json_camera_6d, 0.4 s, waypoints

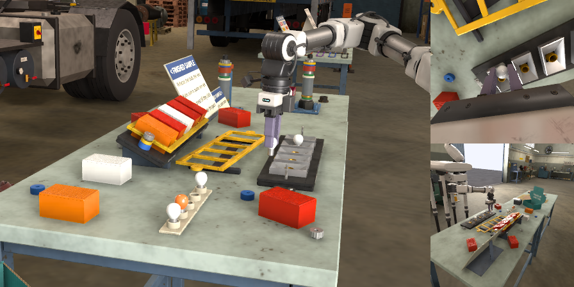R 135 -6 1407, -5 97 25, 45 -20 87, 24. Base. Camera 427, 4 -97 -25
{"arm": {"position": [0.135, -0.006, 1.407], "rotation": [-0.894, -0.158, 0.420, 0.445, -0.199, 0.873], "gripper": 0.024}, "base": [0.000, 0.000, 0.000]}

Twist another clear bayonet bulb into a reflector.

{"arm": {"position": [0.190, -0.021, 1.485], "rotation": [-0.955, -0.118, 0.271, 0.292, -0.222, 0.930], "gripper": 0.018}, "base": [0.000, 0.000, 0.000]}
